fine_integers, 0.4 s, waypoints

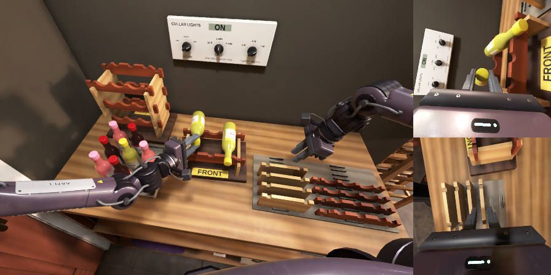R 433 -398 179, 13 31 -94, 93 -38 0, 23. L 547 -69 202, 63 -75 -20, -24 5 -97, 28. Base. Head -12 50. Camera 132 -19 725, 62 -13 -77, -21 -98 0
43284,-39805,17860,-24227,-16288,-4255,2331,54738,-6895,20213,-9119,20021,-17293,2769,0,0,0,-2112,8737

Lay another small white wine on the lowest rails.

43267,-39784,17870,-24226,-16292,-4255,2331,50864,-10790,16456,-6295,18773,-18550,97,3,2,-1,-2089,8737
